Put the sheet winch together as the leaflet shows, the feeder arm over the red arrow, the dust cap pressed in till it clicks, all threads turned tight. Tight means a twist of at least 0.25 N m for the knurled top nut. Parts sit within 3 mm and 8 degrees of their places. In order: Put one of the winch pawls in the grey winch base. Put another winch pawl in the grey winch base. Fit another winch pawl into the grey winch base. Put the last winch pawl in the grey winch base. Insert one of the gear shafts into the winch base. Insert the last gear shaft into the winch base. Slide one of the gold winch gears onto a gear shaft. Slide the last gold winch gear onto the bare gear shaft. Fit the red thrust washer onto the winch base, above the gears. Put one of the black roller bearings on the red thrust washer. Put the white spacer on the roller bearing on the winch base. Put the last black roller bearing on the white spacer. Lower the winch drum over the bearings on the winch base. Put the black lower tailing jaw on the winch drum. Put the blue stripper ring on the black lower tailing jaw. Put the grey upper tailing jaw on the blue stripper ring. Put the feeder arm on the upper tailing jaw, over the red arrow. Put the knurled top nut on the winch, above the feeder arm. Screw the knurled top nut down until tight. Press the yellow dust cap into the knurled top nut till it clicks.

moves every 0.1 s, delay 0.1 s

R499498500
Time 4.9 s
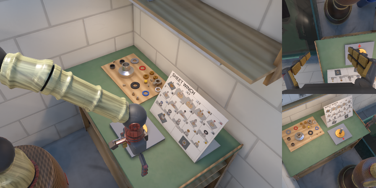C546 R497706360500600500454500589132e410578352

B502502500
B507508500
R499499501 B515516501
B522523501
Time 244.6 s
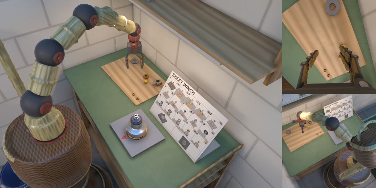C546 R492745561500600501599500516081e441622487

R498504553
R498505554
R498506552
R498508545
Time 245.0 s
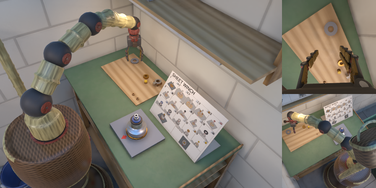C546 R491747585499600501599501516081e442641500

R499509536502499500500
R499511528
R499516515
R499520504
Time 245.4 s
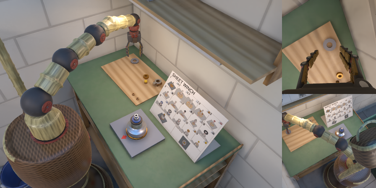C546 R491752599499600502599501517081e442657507

R499512498
R499502497
hold
hold
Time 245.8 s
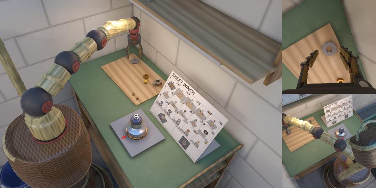C546 R491757601499600503599500517081e442663508

hold
hold
R499498496
R499497495
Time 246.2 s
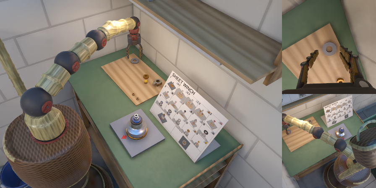C546 R491758601499600503599500517081e442662508

Re499520500
Re499523500
hold
hold
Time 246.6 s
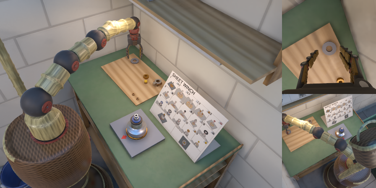C546 R491757600499600503599500517081e442663507

hold
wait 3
R498499497
R498508497
R499517498
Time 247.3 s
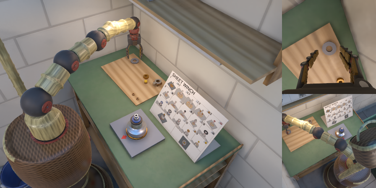C546 R491758600499600503599500517081e442664507

R499520498
R499515498
R498507497e501521502
Re501517502
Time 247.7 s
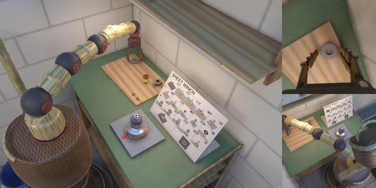C546 R491766601499600502599501517081e442670508

hold
R499497497501500499474
hold
R498498497500500500500
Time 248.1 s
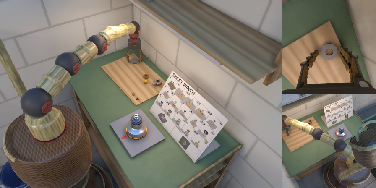C546 R491766601500600503599500517081e442669508

R498498496
hold
hold
hold
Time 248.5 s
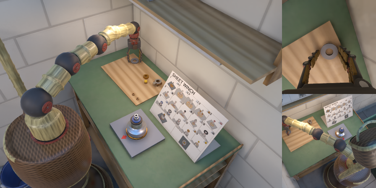C546 R491766601500600503599500517065e442670508

hold
hold
hold
hold
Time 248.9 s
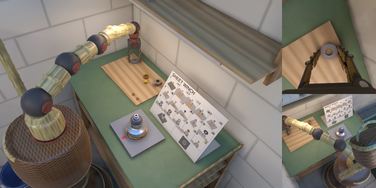C546 R491766601499600503599500517064e442670508

hold
R499486496
R499475493
R500471483
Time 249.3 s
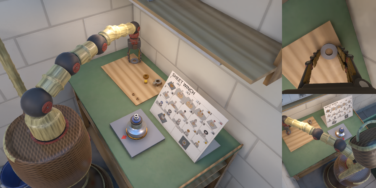C546 R491764600500600503599500517063e442665507

R499479470
R500483463
R501483455
R501484447
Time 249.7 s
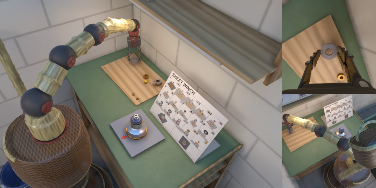C546 R491755588500600504599499517063e441643499

R501485443
R501484443
R501484444
R502485444
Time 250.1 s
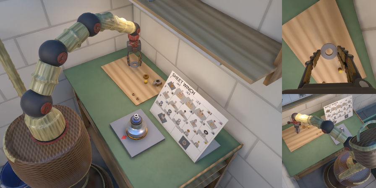C546 R491750568500600504599499517063e441628488

R502486443
R502485443
R502484443
R502484443
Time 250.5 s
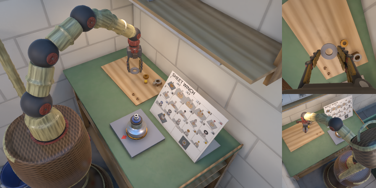C546 R492745544500600504599500517063e439614474

R502485444
R501486444
R502485444
R502485443
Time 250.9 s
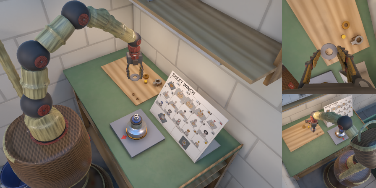C546 R493739518500600504599500517063e436600456

R502485443
R502485443
R503484444
R503485444
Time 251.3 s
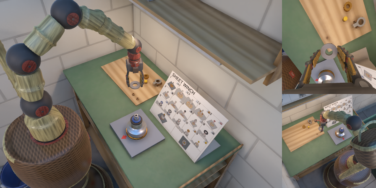C546 R494733494500600504599500517063e431592441

R502486443
R502485443
R502485443
R502485443
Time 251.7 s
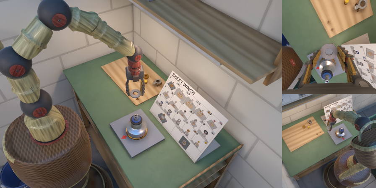C546 R494728474499600504599500517063e427588432

R502485443
R503486444
R503491446
R502499451498501500500
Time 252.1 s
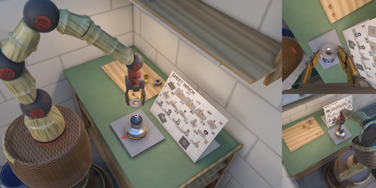C546 R495723450499600505599500517063e421584421

R502509469
R501516488
R501512499
R500504501
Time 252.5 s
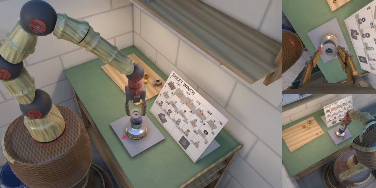C546 R496727437499600503599501516063e423585418

Re515485503
Re515485503
hold
hold
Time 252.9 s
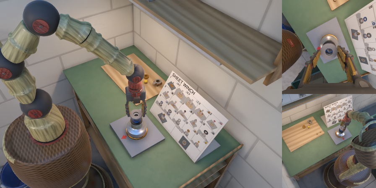C546 R496727437499600503599500516063e423585418

R500499500
R500499501
hold
hold
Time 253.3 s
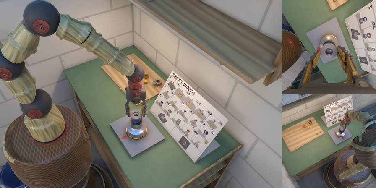C546 R496727437499600503599500516063e423585418

hold
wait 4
R500505499
R500511499
R500513499
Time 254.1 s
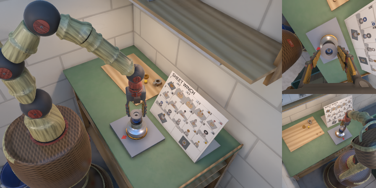C546 R496729437499600503599500516063e425586419

R500511500
R499509499
R498507499
R499506499
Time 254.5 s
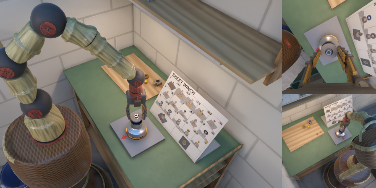C546 R496734438499600503599501516063e428587419

R500506499
R500504499
hold
hold
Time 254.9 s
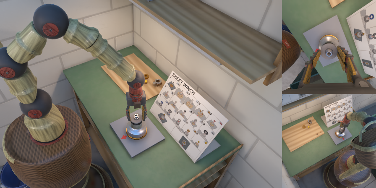C546 R496736438499600503599500516063e429588420

R500499499
hold
hold
hold
R499498499
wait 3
R499499499500500500510
R499499499500500500508
hold
hold
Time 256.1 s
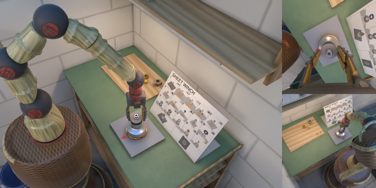C546 R496736438499600503599500516063e429588420

hold
hold
hold
hold
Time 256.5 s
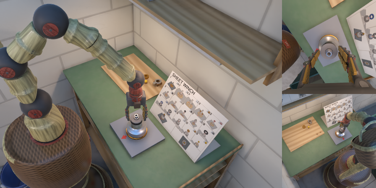C546 R496736437499600503599500516072e429588420

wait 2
R500487500
R501476504500500500492
R504474520500503499500
R506482537500507500500
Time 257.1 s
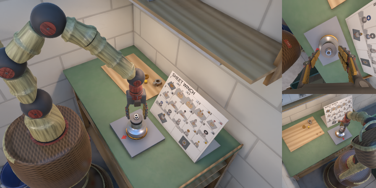C546 R497732438499600503599500516072e426586419

R510494550500510501500
R513504555500511501500
R514509555501511500500
R514509554501510500500
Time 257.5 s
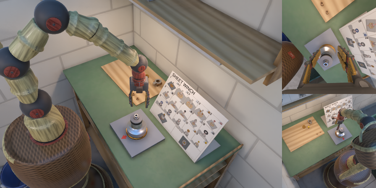C546 R501728457499600501600501503063e430588427

R514508554501510500500
R516508554501511499500
R517509553501511499500
R519509553501511500500
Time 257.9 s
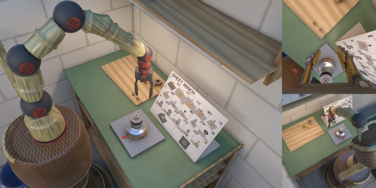C546 R508733483500600500599500485064e441597443

R520509553501511500500
R521509552501511499500
R522509551501511499500
R523509551501511499500
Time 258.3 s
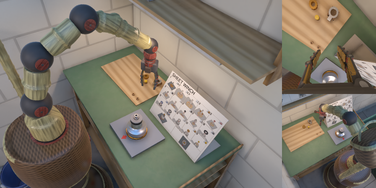C546 R517738506500600500595500470064e450608457

R523509550501511500500
R524510550501511500500
R524513548501511499500
R523517542501509499500
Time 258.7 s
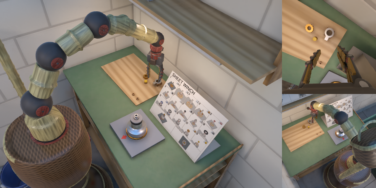C546 R526742526499600499590500457064e456619467

R514521526501506499500
R506523509
R501514499
R500503497502500499500
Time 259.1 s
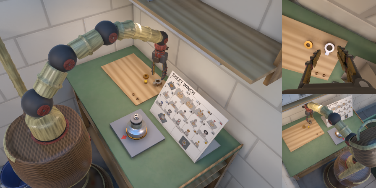C546 R532752538499600499586500448064e462634476

hold
hold
hold
hold
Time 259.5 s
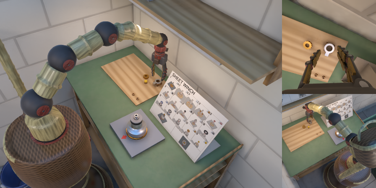C546 R532752538500600500586500448064e462633475

hold
hold
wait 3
R499498498
hold
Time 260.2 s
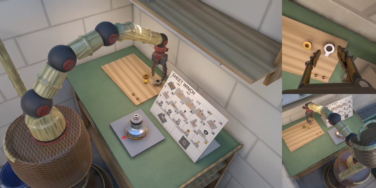C546 R532752538500600500586500448064e462633475

hold
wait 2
R500500498
R500502498
R499504498
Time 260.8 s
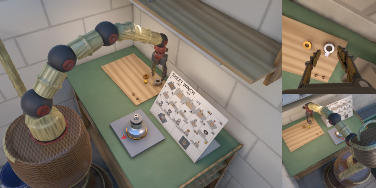C546 R532753538500600500586500448064e462634475

R499504499
R499504499
R500504499
R500504498
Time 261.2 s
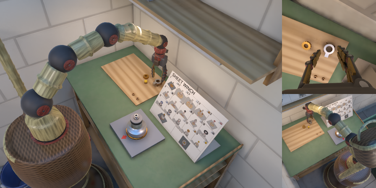C546 R532755538500600500586500448064e463635476

R499503498
R499503498
R499504499
R500505499
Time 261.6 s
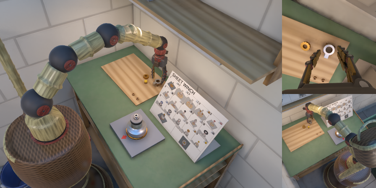C546 R532757538500600500586500448064e463636476

R500504499
R499503498
R499503498
hold
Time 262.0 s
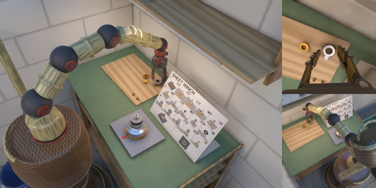C546 R532760538500600500586500448064e463638476

hold
R500498499500500500474
hold
hold
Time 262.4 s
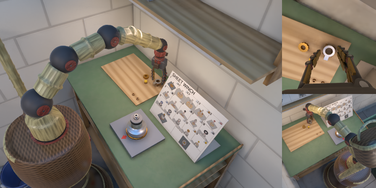C546 R532761538500600500586500448064e464638476

hold
hold
hold
hold
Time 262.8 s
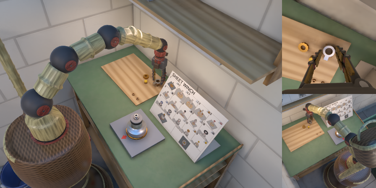C546 R532761538500600500586500448048e464638476

hold
hold
hold
hold
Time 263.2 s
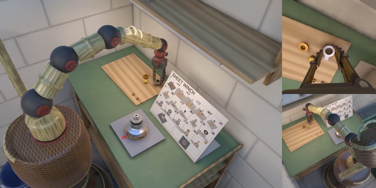C546 R532761538500600500586500448043e464638476

hold
R499486498
R498472497
R497456492
R493450483
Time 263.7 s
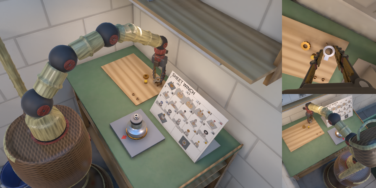C546 R532754537500600500586500448043e463635475

R490452472
R486460461
R483473453499501501500
R481481449
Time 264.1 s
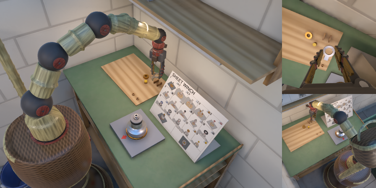C546 R527735522501600501585500448043e454613463

R481487446499501501500
R481488446
R480489445
R480489446499501501500
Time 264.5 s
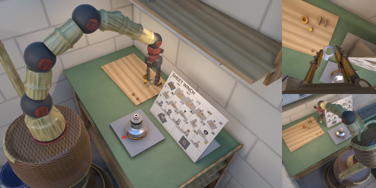C546 R519730500501600501585500447043e446601450

R480489446
R480488445
R481488445499501500500
R481489446
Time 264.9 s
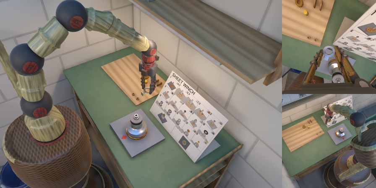C546 R511727480501600501584500446043e440594440

R481489446
R481488446
R480489446499501501500
R480490446
